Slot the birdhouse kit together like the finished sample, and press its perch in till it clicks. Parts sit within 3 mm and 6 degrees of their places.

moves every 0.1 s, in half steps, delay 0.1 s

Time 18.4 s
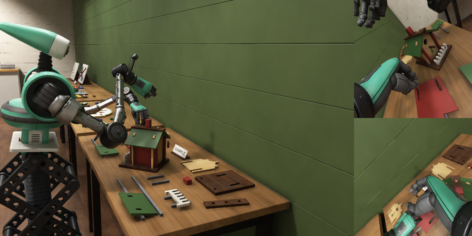C513 R464557644511546588589534471027t515525624i523568625m506568625r490540566l479539560e436592555 L449609664516597481443524578000t515464625i521449626m504448626r488445622l472410609e354599688

R516486500499492496500 L514526515512508507500t500514500i500486499m500482500r500486500l500510499
R510490499 L522542521518514512500t500517500i500482499m500485500r500484500l501495498
R504496499 L527554524518516514500t500518500i500480500m500483500r500483500l500486499
L525564525518514514500t500518500i500479500m500482500r500480500l500484499
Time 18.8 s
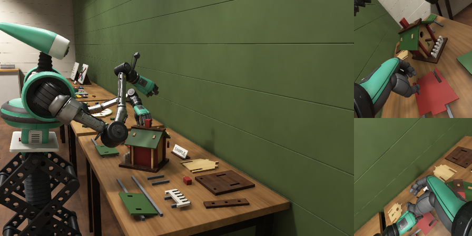C513 R467555644509546588591533474027t515525624i523568625m506568625r490540566l479539560e437591555 L453616668508599489448513584035t515479625i521429625m504429625r488428622l472424609e359597688

L520566522515512511500t500519500i500481500m500480500r500480500l500484498
L512552513510506506500t500519500i500482500m500481500r500481500l500486496
L505534505504502501500t500518498i500483499m500481499r500485499l500487494
L500516502t500517496i500483496m500482497r500482497l500487493
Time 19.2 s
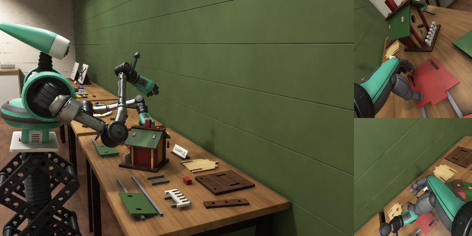C513 R467555644509546588591533474027t515525624i523568625m506568625r490540566l479539560e437591555 L456628672500600498453502588084t515503625i521404626m504405626r488404622l472404606e366594686

Lt500517493i500483493m500482494r500482494l500486491
Lt500517491i500484490m500485492r500486494l500484488
Lt500514492i500486491m500487492r500487492
Lt497509494m500492494r500491494
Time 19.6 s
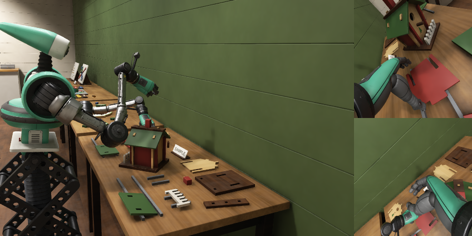C513 R467555644509546588591533474027t515525624i523568625m506568625r490540566l479539560e437591555 L456630672501600498453502588096t515523617i521384618m504383619r488384616l472387596e366594686

Lt500504497i500496497l499496496
Ll499496496
hold
hold
L500520498
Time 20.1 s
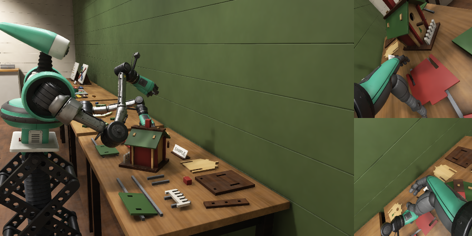C513 R467555644509546588591533474027t515525624i523568625m506568625r490540566l479539560e437591555 L456630672501600498453502588096t515529613i521378613m504377614r488376611l472382592e366594686

L501538496
L501542496
L501534498
L500530498
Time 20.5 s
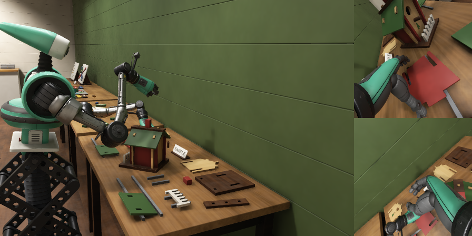C513 R467555644509546588591533474027t515525624i523568625m506568625r490540566l479539560e437591555 L456637672501600498453502588096t515529613i521378613m504377614r488376611l472382591e366596685

L500526500
L500514500
L500504500
hold
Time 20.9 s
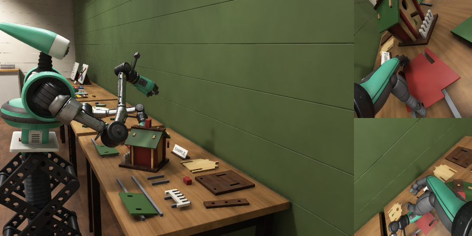C513 R467555644509546588591533474027t515525624i523568625m506568625r490540566l479539560e437591555 L456641672501600498453502588096t515529613i521378613m504377614r488376611l471382591e366597683

hold
Lt500498501i500502502m500502502r500504502l500503503
Lt500496503i500504504m500504504r500506504l500505505
Li500504504m500504504l500505505
Li500506504m500505504r500504503l500505504
Lt500504497i500508504m500506503r500504503l500505504
